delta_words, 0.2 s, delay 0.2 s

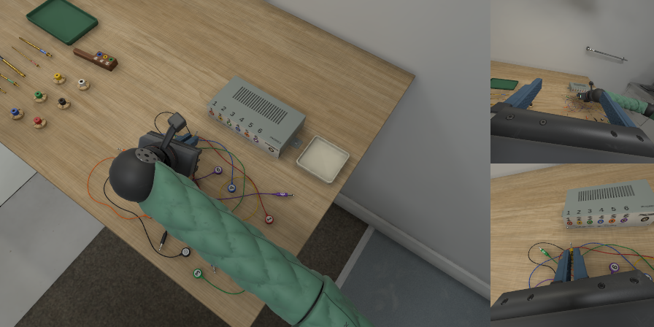R -108 685 421, 29 64 71, 92 0 -38, 7. L -505 390 253, 76 8 64, 65 -5 -76, 110. Camera 734, 1 88 47, 100 -1 0

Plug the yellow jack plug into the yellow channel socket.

R right 20 down 7 away 22 cw 13 close 6 L right 0 tipaway 0
